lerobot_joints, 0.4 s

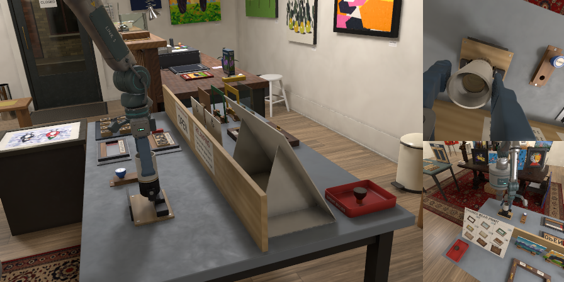R joints 1 56 98 -1 26 33, 594 -12 127, 1 -1 -100, 55 84 0, 76. Torso joints 389. Base. Camera -1 -817 559, 69 63 -36, 65 -76 -7
{"j1.pos": 1.1, "j2.pos": 55.6, "j3.pos": 98.2, "j4.pos": -0.8, "j5.pos": 25.6, "j6.pos": 33.0, "grip.pos": 85, "t1.pos": 388.9, "forward.pos": 0.0, "left.pos": 0.0, "turn_left.pos": 0.0}

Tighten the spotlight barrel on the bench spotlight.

{"j1.pos": 1.0, "j2.pos": 53.5, "j3.pos": 104.1, "j4.pos": -0.2, "j5.pos": 21.9, "j6.pos": -21.8, "grip.pos": 85, "t1.pos": 388.9, "forward.pos": 0.0, "left.pos": 0.1, "turn_left.pos": 0.0}
